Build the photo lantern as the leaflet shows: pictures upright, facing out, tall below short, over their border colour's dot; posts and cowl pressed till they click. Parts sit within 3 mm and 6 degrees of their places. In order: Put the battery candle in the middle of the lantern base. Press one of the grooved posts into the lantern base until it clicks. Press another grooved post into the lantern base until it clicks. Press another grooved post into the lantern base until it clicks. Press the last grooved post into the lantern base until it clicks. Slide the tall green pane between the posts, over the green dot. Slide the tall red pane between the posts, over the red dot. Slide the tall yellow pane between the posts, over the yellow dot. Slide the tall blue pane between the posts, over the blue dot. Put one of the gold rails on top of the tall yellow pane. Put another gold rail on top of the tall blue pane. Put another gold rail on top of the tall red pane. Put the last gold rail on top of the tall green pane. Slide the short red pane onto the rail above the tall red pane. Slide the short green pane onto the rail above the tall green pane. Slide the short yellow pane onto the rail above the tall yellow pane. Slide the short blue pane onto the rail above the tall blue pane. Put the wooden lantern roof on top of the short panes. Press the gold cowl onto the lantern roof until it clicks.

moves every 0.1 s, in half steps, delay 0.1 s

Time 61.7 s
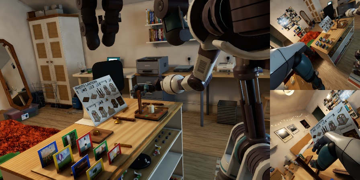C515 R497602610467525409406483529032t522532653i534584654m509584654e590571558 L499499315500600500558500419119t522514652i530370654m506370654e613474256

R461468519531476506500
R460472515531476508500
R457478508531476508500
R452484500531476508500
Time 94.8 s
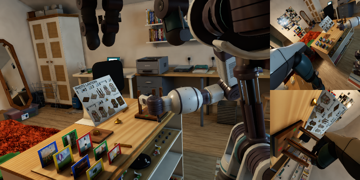C515 R522599574548500587413503548013t522540653i533573654m509572654e628582532 L499499315500600500559500419119t522514652i530370654m506370654e613474256

R500502500498498500500
Rt501515495m499490495
hold
hold
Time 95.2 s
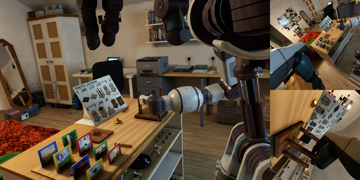C515 R522599574547501588412504547013t522540653i533573654m509572654e629582533 L499499315500600500559500419119t522514652i530370654m506370654e613474256

hold
R500500502
R500500502498500500500
hold
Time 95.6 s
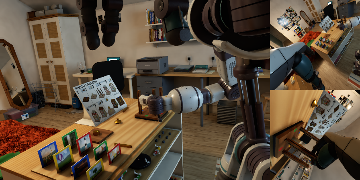C515 R522599574547501588412504547013t522539653i533573654m509572654e629582533 L499499315500600500559500419119t522514652i530370654m506370654e613474256

hold
R502502500
R502506500
R500510500
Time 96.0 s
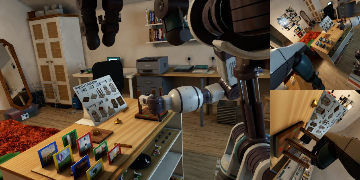C515 R522599574547502588412505547013t522539653i533573654m509572654e629581533 L499499315500600500559500419119t522514652i530370654m506370654e613474256

R500512500
R500512500
R500512500
R500510500
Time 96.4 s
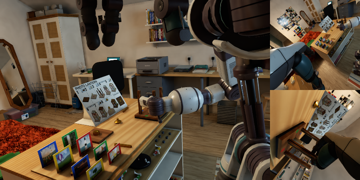C515 R522602574547502588412505547013t522539653i533573654m509572654e629582532 L499499315500600500558500419119t522514652i530370654m506370654e613474256

R500510500e498500502
R500508500e497498504
hold
R500500500
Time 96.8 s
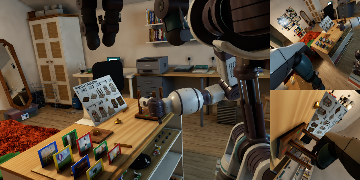C515 R522603574547501588412505547013t521539653i533573654m509572654e629582532 L499499315500600500558501419119t522514652i530370654m506370654e613474256

hold
hold
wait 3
R500506500t501519495i500492497m499489495
R500512500t502530489i499486494m498484492
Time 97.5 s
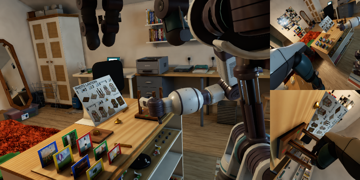C515 R522603574547502588412505547013t522539653i533573654m509572654e629582532 L499499315500600500558500419119t522514652i530370654m506370654e613474256

R500516500t503532488i498486494
R502518500498500500500t504533488i497486495m499483492
R502516500
R502514500
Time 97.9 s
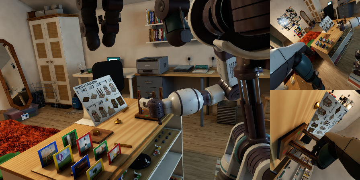C515 R522604574547501588412504547012t518539653i533572654m510571654e629582532 L499500315500600500559501419119t522514652i530370654m506370654e613474256

R500512500t508533487i498485494m497482491
Rt507534487m497485493
hold
hold
R500502500
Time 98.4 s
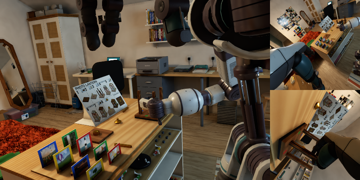C515 R522605574547502588412504547012t517539653i532572654m509571654e629582532 L499499315500600500558501419119t522514652i530370654m506370654e613474256

R500496500
R500492500
R500492500
hold
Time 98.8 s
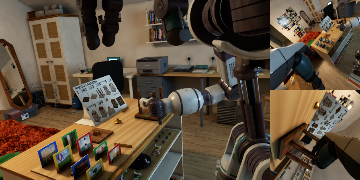C515 R522604574547502588412505547012t519540653i533572654m509571654e629582532 L499499316500600500558500419119t522514652i530370654m506370654e613474256

hold
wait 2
R500496498t503526491i498488496m499488495
R499496496t501509498i499496499m500496499
Rt499500500i500501500m499500500
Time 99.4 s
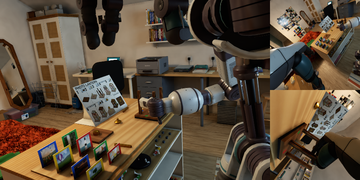C515 R522604574547502588412505547012t520539653i533573654m509572655e629582532 L499499316500600500559500419119t522514652i530370654m506370654e613474256

Rt499499500m500500499
Rm500501499
Rt499500499i500501499
Rt500498500i500503500m500503500
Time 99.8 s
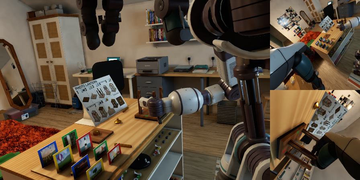C515 R522603574547502588412505547016t520537653i533574654m509573654e629582532 L499499315500600500559501419119t522514652i530370654m506370654e613474256

Rt500495500i500508500m500509500
R497500494t501495500
R492500483t501498500i500504500
R484496470t501501500
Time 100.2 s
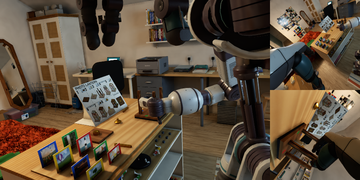C515 R521603573547502588412505547029t520532653i533582654m509582654e629583532 L499499315500600500559500419119t522514652i530370654m506370654e613474256

R479488463
R481468465
R485444474
R492418485e486498514
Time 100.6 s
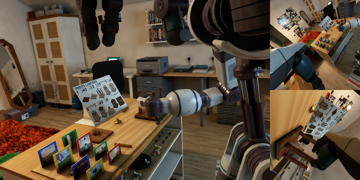C515 R517599566547502588412505547028t521534653i533582654m509582654e625586529 L499499315500600500559500419119t522514652i530370654m506370654e613474256

R497398496e490504503
R500394500e492514485
R502404500e487512488
R500426500
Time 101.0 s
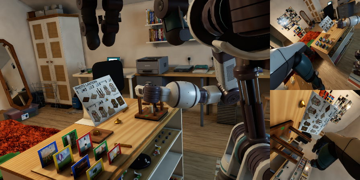C515 R517579565547503588412505547028t521534653i533582654m509582654e623587528 L499499316500600500558500419119t522514652i530370654m506370654e613474256

R500452500
R500478500
R500492502
hold
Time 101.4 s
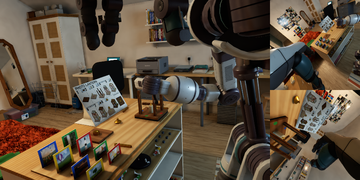C515 R517570565547502588412505547028t521534653i533582654m509582654e621588529 L499499315500600500558500419119t522514652i530370654m506370654e613474256

hold
hold
R500500502
R496504512497502504500e495498505
R492510529495506509500e488496513
